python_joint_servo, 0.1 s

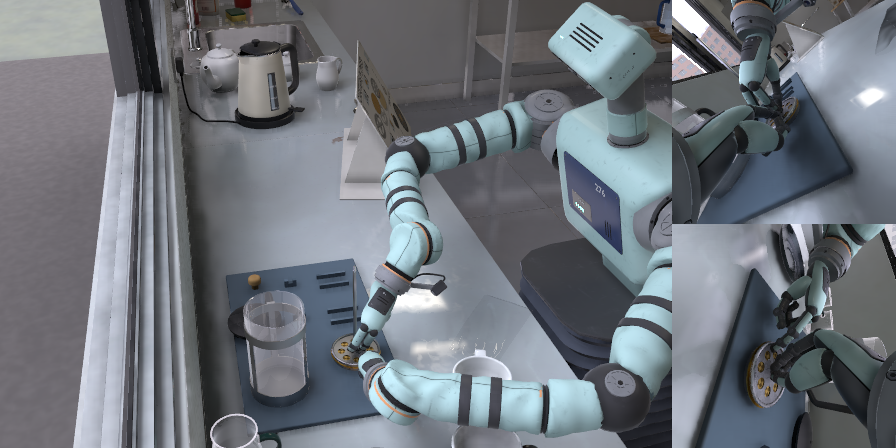R joints 93 25 -73 86 63 -79 50, 601 75 38, 35 -27 -90, 61 79 0, 0, tips 14 34 103, 20 42 104, 6 51 106. L joints 65 51 -45 70 143 -76 -47, 602 158 10, -2 -34 -94, -14 93 -33, 0, tips 28 -66 79, 24 -92 102, 5 -34 54. Torso joints 151. Base. Camera 866 1031 889, -20 -83 -52, -97 25 -2
right.servo_j([1.629, 0.429, -1.283, 1.495, 1.103, -1.371, 0.874])
right.gripper.move(0.000)
right.move_thumb(0.014, 0.034, 0.103)
right.move_index(0.020, 0.042, 0.104)
right.move_middle(0.006, 0.051, 0.106)
left.servo_j([1.143, 0.896, -0.785, 1.218, 2.487, -1.319, -0.816])
left.gripper.move(0.000)
left.move_thumb(0.028, -0.066, 0.079)
left.move_index(0.024, -0.092, 0.102)
left.move_middle(0.005, -0.034, 0.054)
torso.move(0.151)
base.move(0.000, 0.000, 0.000)

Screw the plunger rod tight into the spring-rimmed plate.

right.servo_j([1.675, 0.250, -1.278, 1.305, 1.188, -1.791, 1.392])
right.move_middle(0.005, 0.050, 0.105)
left.servo_j([1.145, 0.896, -0.792, 1.219, 2.476, -1.318, -0.813])
left.move_thumb(0.028, -0.067, 0.078)
left.move_index(0.024, -0.084, 0.105)
left.move_middle(0.005, -0.033, 0.054)
